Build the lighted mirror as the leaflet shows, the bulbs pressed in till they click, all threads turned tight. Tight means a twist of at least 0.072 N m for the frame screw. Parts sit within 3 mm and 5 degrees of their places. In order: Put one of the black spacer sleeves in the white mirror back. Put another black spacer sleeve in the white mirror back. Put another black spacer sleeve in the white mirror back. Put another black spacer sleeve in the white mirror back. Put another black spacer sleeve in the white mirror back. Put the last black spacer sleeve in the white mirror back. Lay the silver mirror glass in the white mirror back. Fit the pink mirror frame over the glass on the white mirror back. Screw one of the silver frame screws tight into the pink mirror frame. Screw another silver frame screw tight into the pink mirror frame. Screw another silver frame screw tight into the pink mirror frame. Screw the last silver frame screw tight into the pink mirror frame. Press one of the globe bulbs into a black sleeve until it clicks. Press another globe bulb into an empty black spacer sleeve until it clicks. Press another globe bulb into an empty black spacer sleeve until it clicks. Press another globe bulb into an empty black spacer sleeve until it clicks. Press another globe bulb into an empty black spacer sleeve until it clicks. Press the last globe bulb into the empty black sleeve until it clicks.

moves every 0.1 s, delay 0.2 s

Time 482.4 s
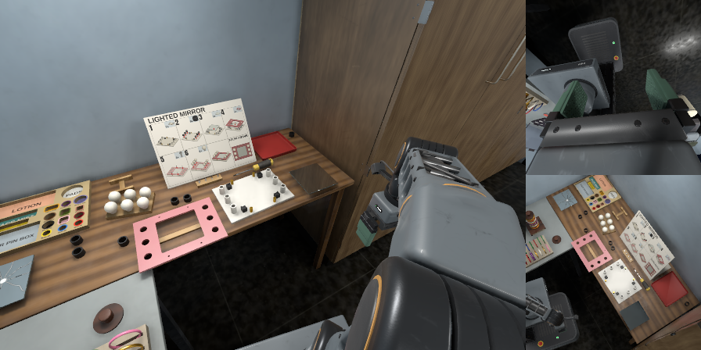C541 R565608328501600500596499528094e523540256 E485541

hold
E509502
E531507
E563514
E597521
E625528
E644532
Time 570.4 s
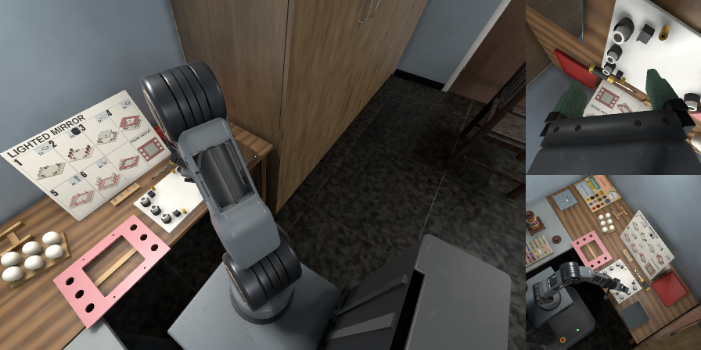C553 R436666388486583554486552416094e469553323 E445553

R534505541509534485500
R531509536504531487500
R526515529501525491500
R516519518500515495500
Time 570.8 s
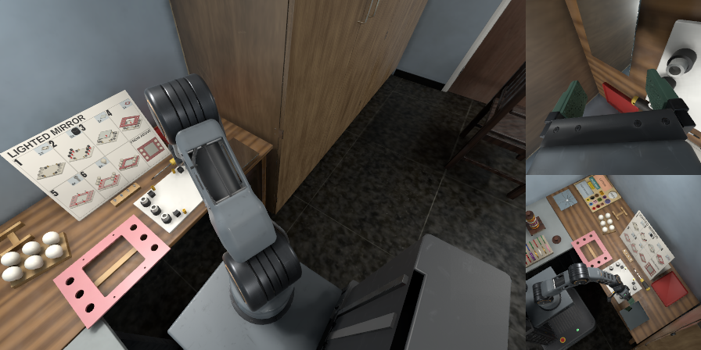C553 R450668406530572563463569438094e464562332 E445553

R508520509
R502513503
R500505501
hold
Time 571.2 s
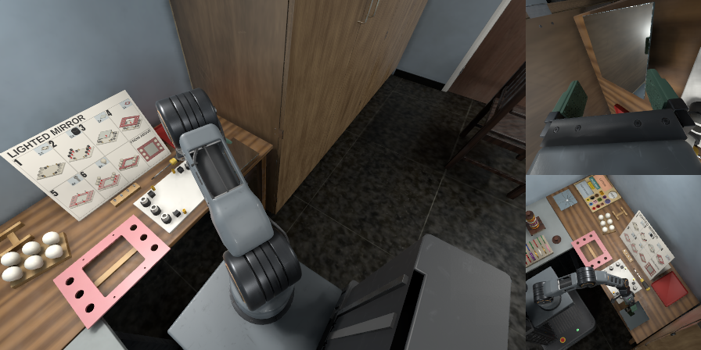C553 R457676413545570556457572445094e461574340 E445553

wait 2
R500500500
R501502500
R502504500
R502506501
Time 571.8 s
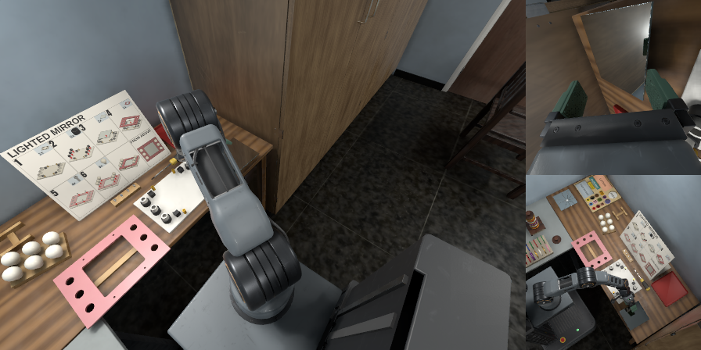C553 R456676413545569556457572445094e461575341 E445553

R502506501501501501500
R502506500
R502505500
R502505501
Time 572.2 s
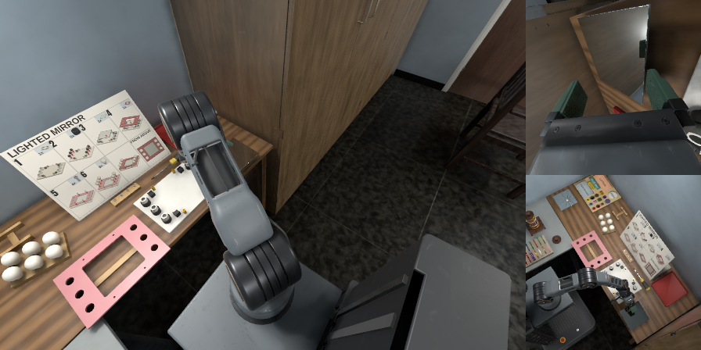C553 R457679413545569556456572446094e461577341 E445553

R502505501
R502506500
R501506500
R501506501
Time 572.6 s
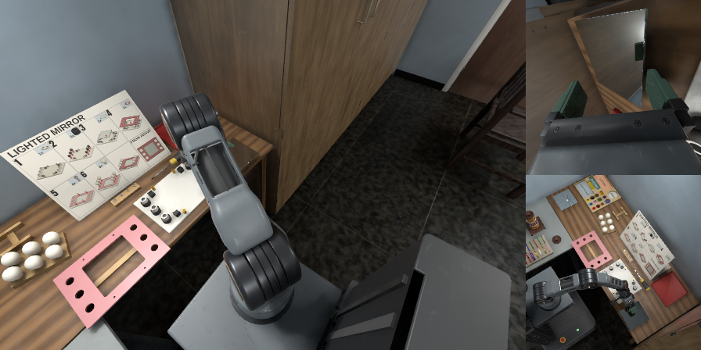C553 R458681414545569556456572446094e461578342 E445553

R501506501
R501505501
R501503501502500499500
R502500503504500497500
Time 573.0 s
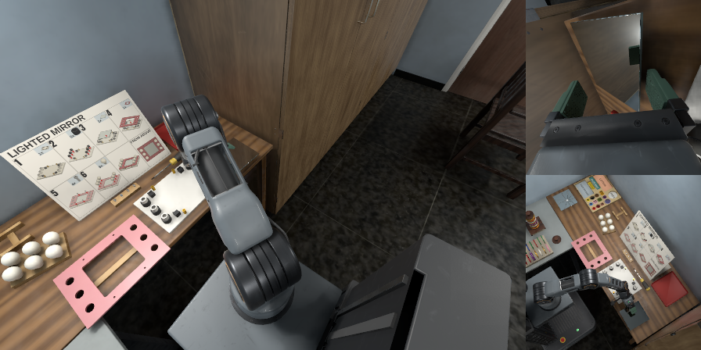C553 R459684414545569556456572446094e461580343 E445553

R502498503506500495500
R502496503507500494500
R502496502508500493500
R501496501509500492500
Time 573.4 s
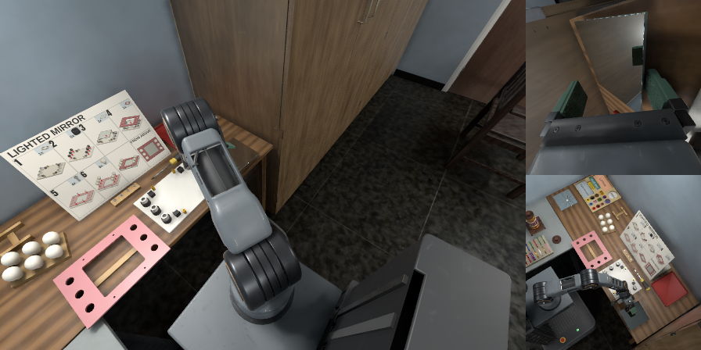C553 R459683415548563561460577451094e460582344 E445553

R500497500509500492500
R500497500509500493500
R501498500508500494500
R500498501507500494500
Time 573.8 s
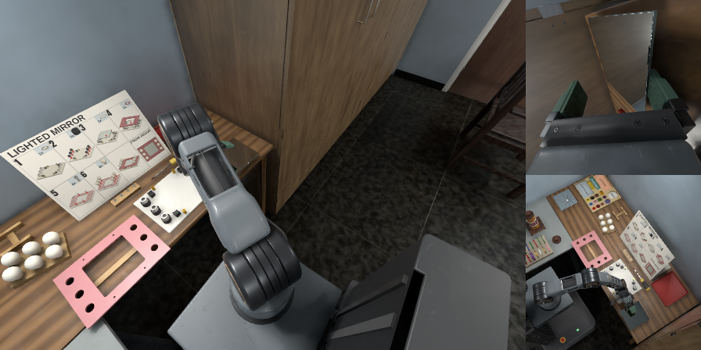C553 R460682415554550568468587461094e457585344 E445553

R500499501504500496500
hold
hold
hold
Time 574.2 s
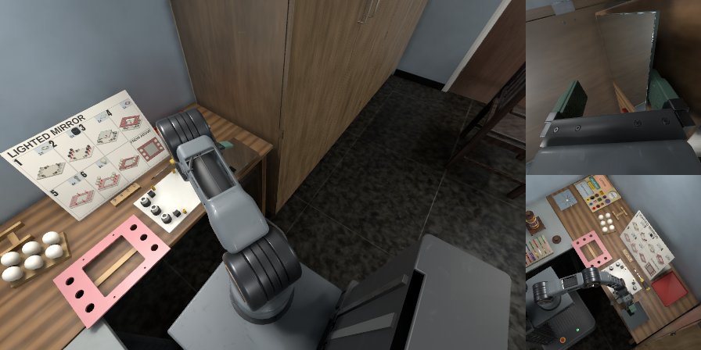C553 R460681416557541571474591469094e455589344 E445553

R500500500500500500460
R500500500500500500460
R500500500500500500460
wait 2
R500499500500500500460
R500499500500500500460
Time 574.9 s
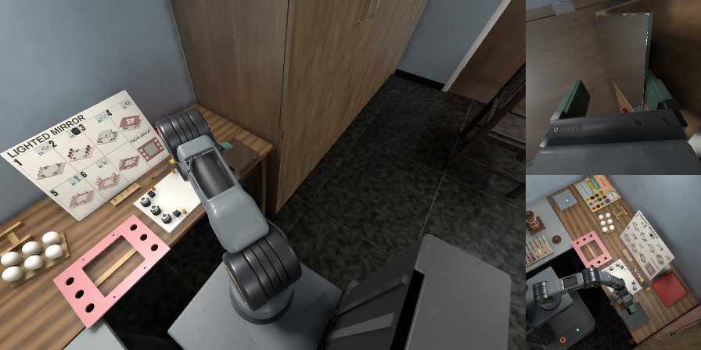C553 R460681416557541571474591469079e455589344 E445553

R500500500500500500460
R500500500500500500460
R500500500500500500460
R500499500500500500461
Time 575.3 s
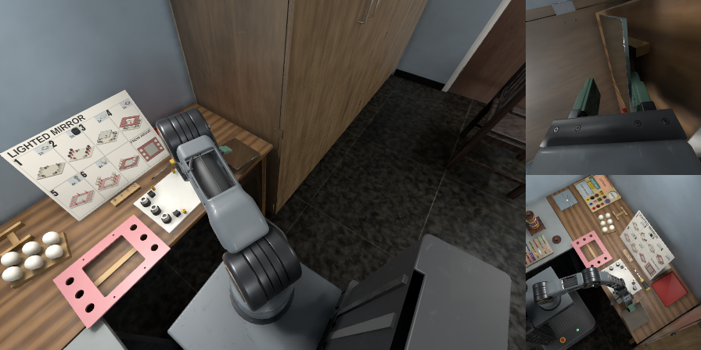C553 R460681416557541571474591469043e455589344 E445553

hold
R500500500
hold
hold
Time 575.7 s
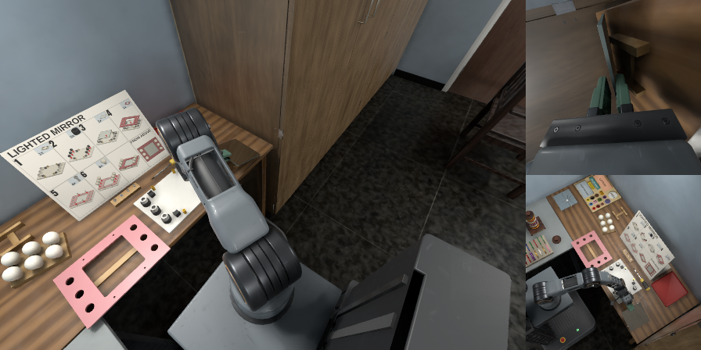C553 R460681416557541571474591469007e455589344 E445553

hold
hold
hold
R500492499
R500482499499499501500
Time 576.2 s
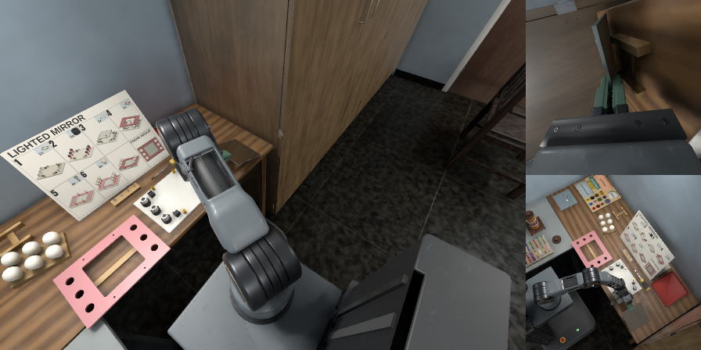C553 R460681416558540572475592469003e455589344 E445553

R497472496501495501500
R493471490503489500500
R485475481506479501500
R479481474507470501500
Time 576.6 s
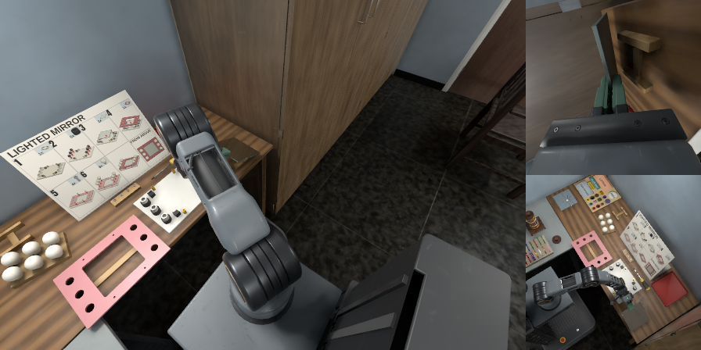C553 R459675415555541573474591468003e456582342 E445553

R475487468507465502500
R473490466507463502500
R473494464508463502500
R472497463508463502500
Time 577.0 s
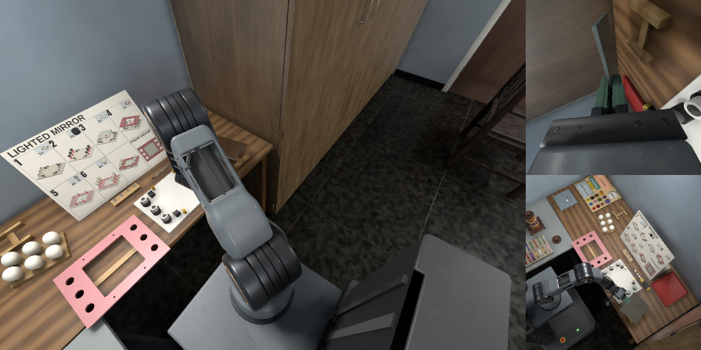C553 R452667405521535591485594468003e458570335 E445553

R472500463508462503500
R472503462508462503500
R473509461508463503500
R474515461508464503500
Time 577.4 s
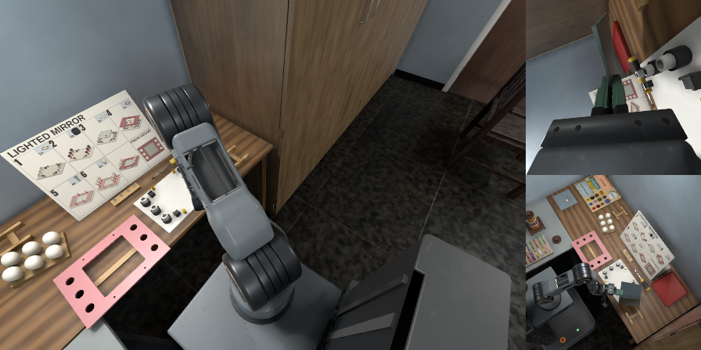C553 R440665389469525592499596473003e460569336 E445553

R478520464507467502500
R482524470506473502500
R489526482504484502500
R496523494502494501500
